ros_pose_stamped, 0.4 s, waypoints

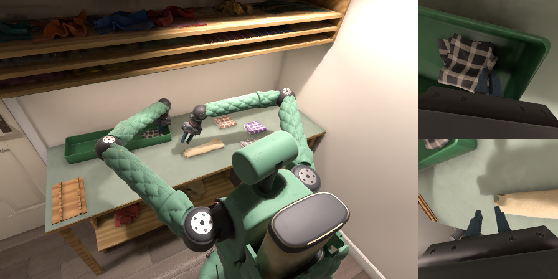R 681 60 101, 0 47 -89, -1 -89 -47, 29. L 913 149 26, 2 21 -98, -9 -97 -21, 6. Base. Camera -263 420 1045, 64 -36 -68, -45 -89 4
right_pose: {position: {x: 0.6808, y: 0.0598, z: 0.1012}, orientation: {x: -0.971, y: 0.006, z: -0.001, w: 0.240}}
right_gripper: {position: 0.0289}
left_pose: {position: {x: 0.9127, y: 0.1486, z: 0.0260}, orientation: {x: -0.994, y: 0.044, z: -0.004, w: 0.105}}
left_gripper: {position: 0.0059}
base: {forward: 0.0000, left: 0.0000, turn_left: 0.000}

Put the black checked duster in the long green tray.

right_pose: {position: {x: 0.6809, y: 0.0596, z: 0.1012}, orientation: {x: -0.971, y: 0.006, z: -0.001, w: 0.239}}
left_pose: {position: {x: 0.9128, y: 0.1484, z: 0.0253}, orientation: {x: -0.994, y: 0.044, z: -0.004, w: 0.105}}
left_gripper: {position: 0.0009}
